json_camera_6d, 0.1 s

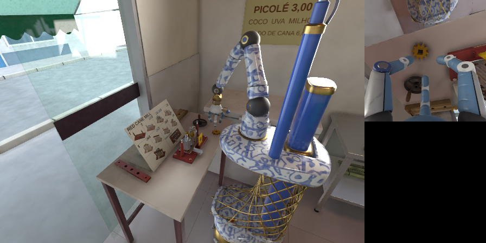R 240 6 1239, 5 85 52, -95 19 -23, 54, tips 0 -36 146, 30 18 146, -30 17 147. Base. Camera 772, -4 -85 -53
{"arm": {"position": [0.240, 0.006, 1.239], "rotation": [0.298, 0.487, -0.821, -0.954, 0.194, -0.231], "gripper": 0.054, "thumb": [0.000, -0.036, 0.146], "index": [0.030, 0.018, 0.146], "middle": [-0.030, 0.017, 0.147]}, "base": [0.000, 0.000, 0.000]}

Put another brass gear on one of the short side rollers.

{"arm": {"position": [0.254, 0.024, 1.264], "rotation": [0.348, 0.482, -0.804, -0.936, 0.224, -0.270], "gripper": 0.055, "thumb": [0.000, -0.036, 0.146], "index": [0.030, 0.018, 0.146], "middle": [-0.030, 0.018, 0.147]}, "base": [0.000, 0.000, 0.000]}
